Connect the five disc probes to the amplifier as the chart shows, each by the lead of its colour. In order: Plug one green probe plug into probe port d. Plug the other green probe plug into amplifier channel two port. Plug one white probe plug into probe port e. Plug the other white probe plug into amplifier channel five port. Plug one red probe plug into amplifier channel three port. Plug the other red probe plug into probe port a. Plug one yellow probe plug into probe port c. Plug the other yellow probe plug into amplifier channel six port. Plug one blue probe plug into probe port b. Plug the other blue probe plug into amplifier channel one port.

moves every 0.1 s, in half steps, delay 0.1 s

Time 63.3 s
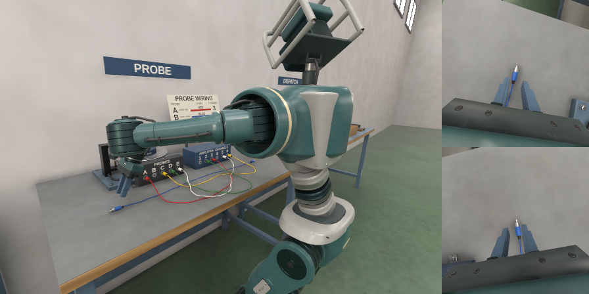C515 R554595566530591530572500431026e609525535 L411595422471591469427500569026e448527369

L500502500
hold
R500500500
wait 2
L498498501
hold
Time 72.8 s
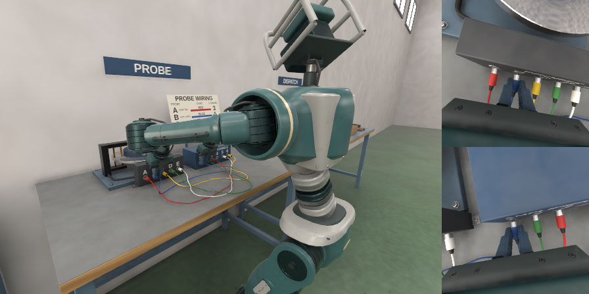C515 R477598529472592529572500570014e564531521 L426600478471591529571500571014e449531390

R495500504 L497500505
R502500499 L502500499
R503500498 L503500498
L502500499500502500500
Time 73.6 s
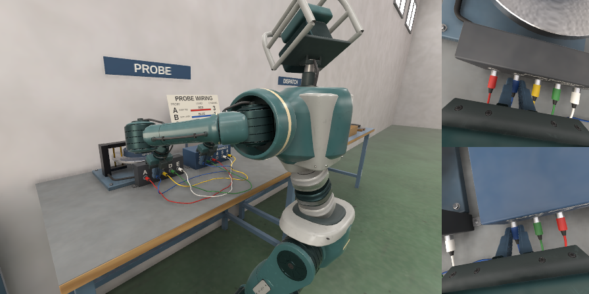C515 R476599530470591530571501570013e565531522 L426600478471591530571500570014e449531389

L502500499
hold
R501498502 L500498500
R502492499 L503490498e499490498
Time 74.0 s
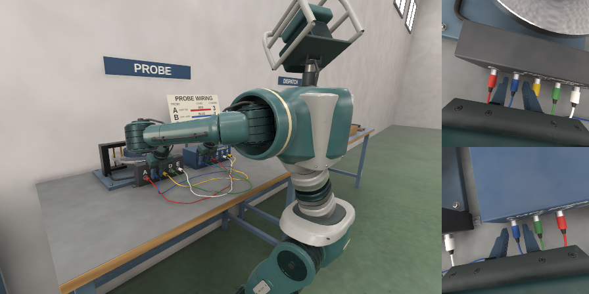C515 R476599529470591530571500570029e565530522 L426600478471591530571500570030e449531389

R506480495 L505480493e497480492
R513462490 L510462487e495478481
R522446486 L517446479
R534430479 L521430466
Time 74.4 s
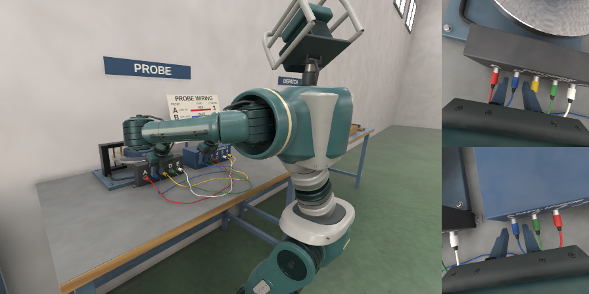C515 R478594528471591530571500570029e566528523 L427596476471591530571500570030e448527387

R549426475 L526426452
R560428473 L527428441
R567432473 L528434432
R573436473 L527438428
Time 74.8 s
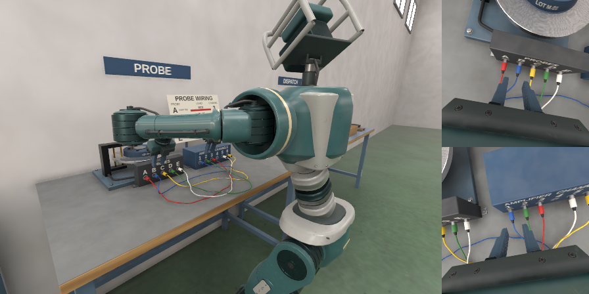C515 R488578523470590530571500570029e575519528 L433580467470591530571500570030e447521376

R573442473 L526440429
R564450478 L524448436
R552460482 L519460447
R536472487 L512472463
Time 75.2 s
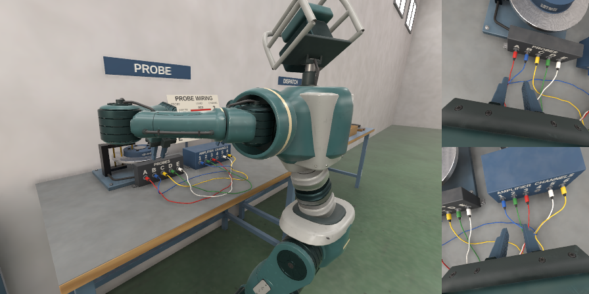C515 R503565517470590530571500570029e587512532 L438567452470591530571500570030e449517360

R522482493 L507484477
R510494497 L503492490
hold
hold
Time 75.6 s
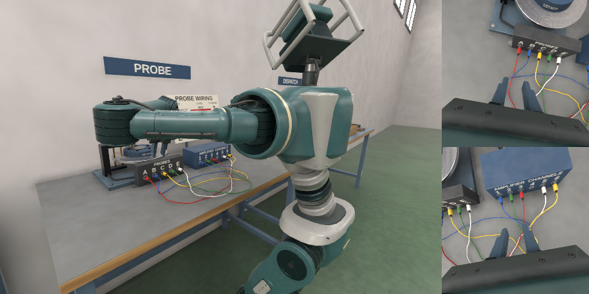C515 R508561515470591530571500570029e591510533 L440562446471591530571500570030e451516355

R500500500
hold
hold
hold
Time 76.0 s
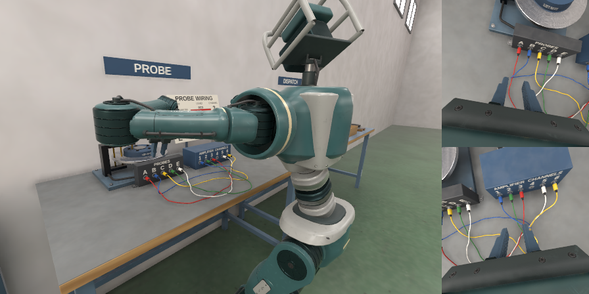C515 R508561515470591530571500570029e591510533 L440562446471591530571500570030e451516355

hold
hold
hold
hold
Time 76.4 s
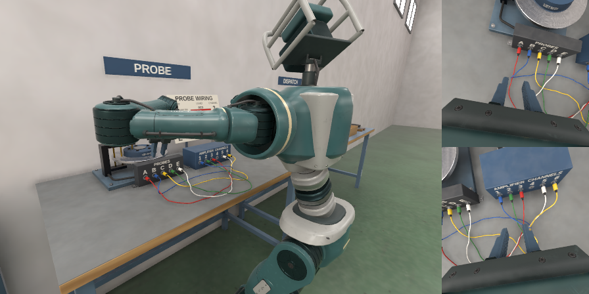C515 R508561515470591530571500570029e591510533 L440562446471591530571500570030e451516355

done
